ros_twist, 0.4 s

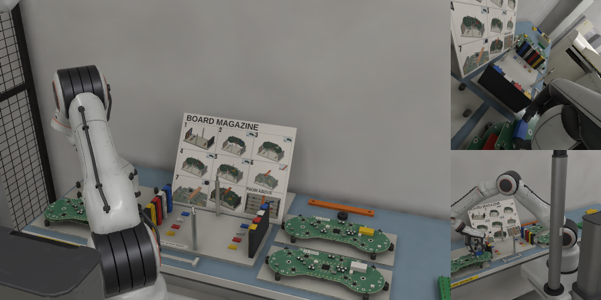R 504 298 87, -11 -2 -99, 0 -100 2, 19, tips 22 39 176, 22 95 178, 9 64 89, -14 60 80, -31 59 72. Base. Camera -580 -445 920, 83 32 -45, 35 -94 -1

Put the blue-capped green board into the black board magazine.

twist: {linear: {x: -0.003, y: 0.001, z: 0.002}, angular: {x: 0.01, y: 0.01, z: 0.00}}
gripper: {position: 0.004}
thumb: {thumb_x: 0.000, thumb_y: 0.000, thumb_z: 0.000}
index: {index_x: 0.000, index_y: 0.000, index_z: 0.000}
middle: {middle_x: 0.000, middle_y: 0.000, middle_z: 0.000}
ring: {ring_x: 0.000, ring_y: 0.000, ring_z: 0.000}
little: {little_x: 0.000, little_y: 0.000, little_z: 0.000}
cmd_vel: {linear: {x: -0.171, y: -0.035}, angular: {z: 0.001}}
